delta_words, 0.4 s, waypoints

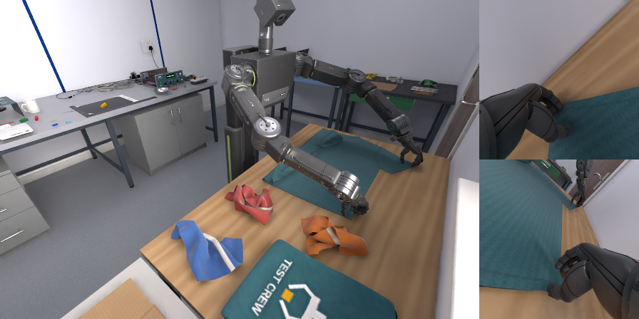R 382 619 593, 0 100 0, 88 0 47, 30, tips 13 20 103, 18 61 105, 3 65 105, -10 64 102, -23 65 92. L 786 619 900, 0 100 0, -76 0 64, 28, tips 13 -22 103, 18 -61 104, 3 -63 104, -11 -62 103, -23 -64 92. Base. Camera 1412, -1 54 84, 100 3 0

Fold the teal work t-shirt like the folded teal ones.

R right 1 down 2 tipaway 0 close 25t501514497i500489499m501490499r500491500l500491500 L left 1 down 2 away 1 tipaway 0 close 20t500489498i500509499m500507500r500507500l500507500 B500500500
